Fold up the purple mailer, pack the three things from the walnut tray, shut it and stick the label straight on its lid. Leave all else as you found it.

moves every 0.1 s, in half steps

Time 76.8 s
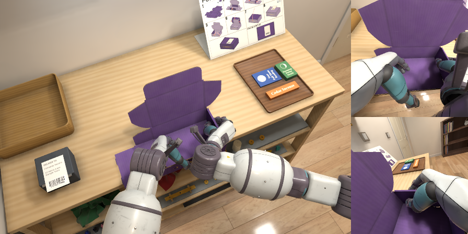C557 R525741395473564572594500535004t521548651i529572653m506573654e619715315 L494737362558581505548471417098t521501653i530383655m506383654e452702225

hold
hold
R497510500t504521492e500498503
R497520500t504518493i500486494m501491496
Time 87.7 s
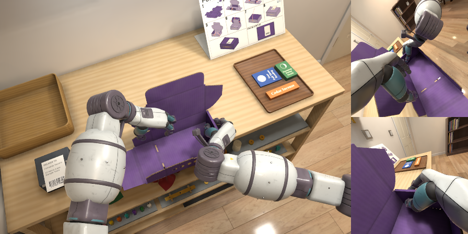C557 R525743394469564570592500540004t522546653i530571654m506571654e623715315 L472717374495599513404499472063t522484653i530400655m506400655e444676254

R500500500500498500500 L498502499t500499500i500502500m500501500
R501500498500496500500t502526490i499483493m501492497 Lt500497500
R503500500500494500500t503529488i499481492m501491496 L498500499t500492499i499505499m500503499
R501502498500494500500t502522491i499485494m501493497e507510490 Lt500499500i500501500m500501500
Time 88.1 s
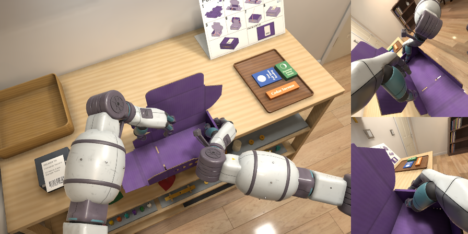C557 R525742394467564569590500543004t522547653i531570654m506571654e624715315 L472717374495599513404499472056t522479653i530403655m506402654e444676254

Rt500507498i499495498m500498499e501510488
R500502500t500499500i500501500m499500500 Li500498500
Rt500499500i500501500m499501500 Lt500502500
R500502500t500499500i500501500m500501500
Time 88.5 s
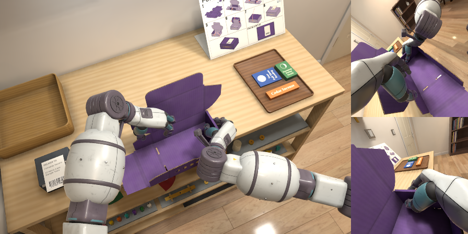C557 R525743394467564569590500544008t522544653i530572655m505572654e625716314 L472717374495599513404499472060t521482653i530402655m506402655e444676254

Ri500501500m500501500
Rt500498500i500503500m500503500
Rt500493500i500507500m500507500
Rt500488500i500509500m500510500
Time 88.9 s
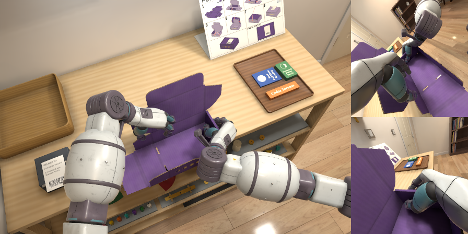C557 R525743394467564569590500544016t522540653i530577655m506577654e625716314 L472717374495599513404499472060t521482653i530402655m506402655e444676254

Rt500488500i500510500m500510500
Rt500493500
hold
hold
Ri499500500
